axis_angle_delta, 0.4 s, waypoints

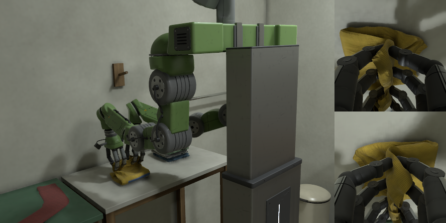R 551 56 63, -4 11 -99, -100 5 4, 0, tips 19 -2 140, 18 13 146, -18 10 145, -18 -7 143. L 556 143 62, -5 -11 -99, 100 -5 -5, 0, tips 19 4 141, 18 -11 146, -18 -9 144, -18 7 143. Base. Camera -649 823 579, 76 -62 -20, -64 -77 -4

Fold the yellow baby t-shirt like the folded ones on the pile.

right position: 0.6 0.1 -1.2; rotation: 0.35 -0.17 -0.92 0.7; thumb: 0.0 1.7 -1.1; index: 0.0 -4.0 -2.8; middle: 0.0 -3.8 -2.6; ring: 0.0 3.4 -2.3
left position: 0.6 0.1 -1.2; rotation: -0.60 -0.79 0.14 0.7; thumb: 0.0 -1.9 -1.1; index: 0.0 4.1 -2.9; middle: 0.0 3.5 -2.4; ring: 0.0 -3.3 -2.3
base: 0.0 0.0 0.0
